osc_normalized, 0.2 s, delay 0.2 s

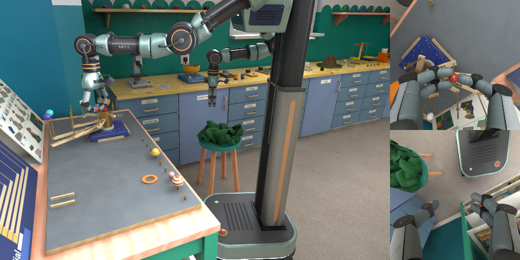R 174 -255 46, 0 -3 -100, 13 99 -3, 60, tips 0 -39 146, 12 38 146, -12 38 146. L 651 179 146, 1 0 -100, 37 93 1, 7, tips 0 13 128, 12 -11 129, -12 -11 129. Base. Camera 344 1145 477, -5 -92 -39, -100 5 1

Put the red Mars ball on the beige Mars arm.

[-0.002, 0.001, 0.001, 0.000, 0.000, 0.000, 0.05, 0.000, 0.000, 0.000, 0.000, 0.000, 0.000, 0.000, 0.000, 0.000, 0.000, 0.000, 0.000, 0.000, 0.000, 0.000, 0.71, 0.000, 0.007, 0.001, 0.000, -0.009, 0.001, 0.000, -0.012, 0.005, 0.000, 0.000, 0.000]
